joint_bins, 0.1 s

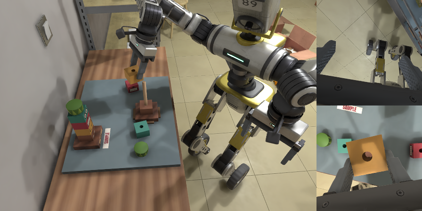R joints 136 43 -110 104 -74 88 70, 453 -195 248, 33 -9 -94, -23 -97 1, 52. L joints -21 132 37 104 -51 88 -145, 385 285 231, 0 0 -100, 0 -100 0, 110. Torso joints 333. Camera 812 348 742, -44 -53 -73, -75 66 -2

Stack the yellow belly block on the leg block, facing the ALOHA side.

131 121 125 131 130 129 155 97 128 128 128 128 128 128 128 255 128
